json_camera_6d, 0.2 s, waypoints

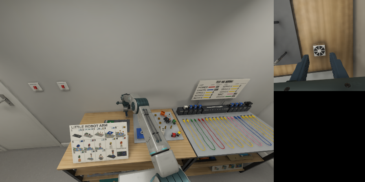R -115 248 1034, 1 82 57, -2 -57 82, 41. Base. Camera 857, 0 -82 -57
{"arm": {"position": [-0.115, 0.248, 1.034], "rotation": [-1.000, 0.015, -0.011, -0.018, -0.571, 0.820], "gripper": 0.041}, "base": [0.000, 0.000, 0.000]}

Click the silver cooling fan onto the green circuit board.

{"arm": {"position": [-0.115, 0.260, 1.042], "rotation": [-1.000, 0.015, -0.011, -0.018, -0.572, 0.820], "gripper": 0.041}, "base": [0.000, 0.000, 0.000]}
